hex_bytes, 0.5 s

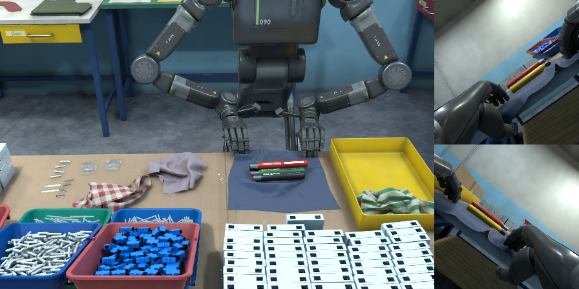R 73 816 1237, 11 74 -67, 12 -68 -73, 46, tips 15 17 124, 21 77 125, 4 77 125, -12 77 121, -27 79 110. L 274 817 1226, -9 68 -73, 7 73 68, 50, tips 15 -15 124, 21 -80 126, 4 -80 125, -12 -81 122, -28 -83 109. Base. Camera 808, -1 53 85, 100 1 0

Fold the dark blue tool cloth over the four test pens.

8008008008008008008B080080080080080080080080080080080080080080080081080077668D8007FDA0A8027AF7FA7FF8577FA80185180180186A801800869804800800800
